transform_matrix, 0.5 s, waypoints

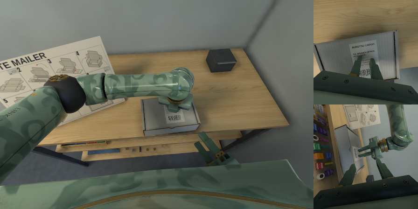R 231 -157 964, 92 37 -15, 15 2 99, 60. L 394 -99 903, 18 -6 -98, -34 -94 0, 24. Base. Camera 117 -5 1407, 51 -4 -86, -8 -100 0
right matrix: -0.371 0.152 0.916 0.231 0.928 0.022 0.373 -0.157 0.037 0.988 -0.149 0.964; gripper: 0.060
left matrix: 0.925 -0.337 0.175 0.394 -0.331 -0.942 -0.060 -0.099 0.185 -0.003 -0.983 0.903; gripper: 0.024
base: 0.000 0.000 0.000

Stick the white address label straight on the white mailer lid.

right matrix: -0.371 0.152 0.916 0.231 0.928 0.021 0.373 -0.158 0.037 0.988 -0.149 0.964
left matrix: 0.926 -0.336 0.169 0.368 -0.330 -0.942 -0.064 -0.101 0.181 0.004 -0.983 0.909
